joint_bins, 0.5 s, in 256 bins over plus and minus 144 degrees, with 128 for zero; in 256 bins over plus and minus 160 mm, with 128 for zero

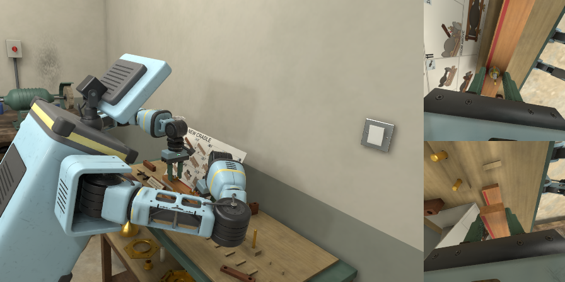R joints 110 47 -76 110 93 -82 -27, 489 -155 890, 1 31 -95, -100 2 0, 44. L joints 130 25 -95 100 99 -86 167, 493 75 915, -1 -3 -100, -100 -6 1, 36. Torso joints 354. Base. Camera -177 -1003 1487, 59 75 -30, 79 -60 7

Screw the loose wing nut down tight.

128 128 128 128 128 128 128 78 128 128 128 128 128 128 128 1 128 128 128 128
